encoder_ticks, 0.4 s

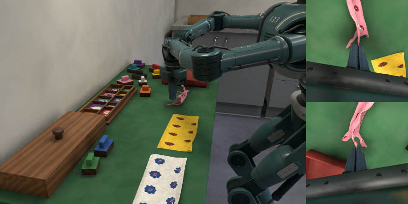R joints 86 26 -95 94 -94 83 -62, 466 -78 45, 0 0 -100, 77 64 0, 2. L joints 80 30 -87 95 82 -89 -61, 469 102 45, -1 0 -100, -81 58 1, 1. Torso joints 313. Base. Camera 275 1178 490, 23 -89 -40, -97 -25 0
3029,2346,969,3116,982,2998,1346,2,2960,2386,1060,3123,2981,1034,1353,1,313,0,0,2048

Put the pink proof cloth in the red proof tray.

3027,2325,967,3080,983,2994,1210,0,2960,2374,1058,3096,2978,1042,1240,1,313,0,0,2048
